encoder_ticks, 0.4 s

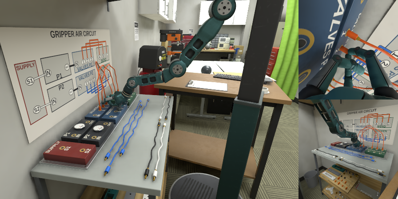R joints -26 27 50 3 -48 4, 641 273 927, 86 38 -35, 35 6 93, 16, tips 0 30 105, 7 4 149, -10 6 150. Torso joints 814. Base. Camera -162 966 1350, 52 -78 -36, -83 -56 0
1751,2361,2619,2080,1499,2094,16,0,30,105,7,4,149,-10,6,150,814,0,0,2048

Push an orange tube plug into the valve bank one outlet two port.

1752,2341,2692,2078,1426,2097,14,0,30,106,-11,-6,136,4,-2,141,813,0,0,2048
